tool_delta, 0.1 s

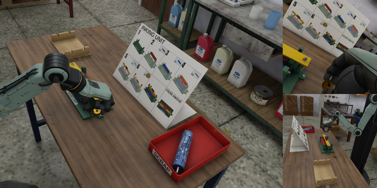R -87 663 648, 1 100 0, 90 -1 43, 19, tips 19 37 148, 31 75 150, 8 76 150, -14 50 69. Camera 776, 8 66 75, 99 -12 0

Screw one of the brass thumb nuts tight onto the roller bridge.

R518507478501500477485t504530489i497484494m500486494r500501498
